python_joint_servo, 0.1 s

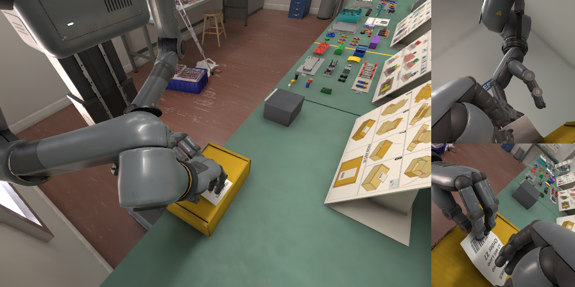R joints 14 28 -23 107 63 -87 -57, 473 -113 930, 0 -2 -100, -7 100 -2, 25, tips 17 26 124, 25 67 124, 6 68 125, -14 68 121. L joints -8 12 -67 97 73 63 -76, 407 -70 915, 88 -8 -46, -46 2 -89, 0, tips 17 -41 122, 24 -53 124, 6 -53 125, -13 -49 120. Torso joints 787. Base. Camera 664 -266 1347, -45 51 -73, 80 60 -6
right.servo_j([0.252, 0.487, -0.403, 1.864, 1.105, -1.523, -0.988])
right.gripper.move(0.025)
right.move_thumb(0.017, 0.026, 0.124)
right.move_index(0.025, 0.067, 0.124)
right.move_middle(0.006, 0.068, 0.125)
right.move_ring(-0.014, 0.068, 0.121)
left.servo_j([-0.143, 0.207, -1.162, 1.697, 1.278, 1.092, -1.330])
left.gripper.move(0.000)
left.move_thumb(0.017, -0.041, 0.122)
left.move_index(0.024, -0.053, 0.124)
left.move_middle(0.006, -0.053, 0.125)
left.move_ring(-0.013, -0.049, 0.120)
torso.move(0.787)
base.move(0.000, 0.000, 0.000)

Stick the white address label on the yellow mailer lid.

right.servo_j([0.251, 0.425, -0.467, 1.831, 1.032, -1.478, -0.973])
right.move_index(0.025, 0.068, 0.124)
right.move_ring(-0.015, 0.068, 0.121)
left.servo_j([-0.141, 0.197, -1.179, 1.645, 1.258, 1.120, -1.294])
left.move_thumb(0.019, -0.052, 0.118)
left.move_index(0.023, -0.045, 0.121)
left.move_middle(0.006, -0.049, 0.123)
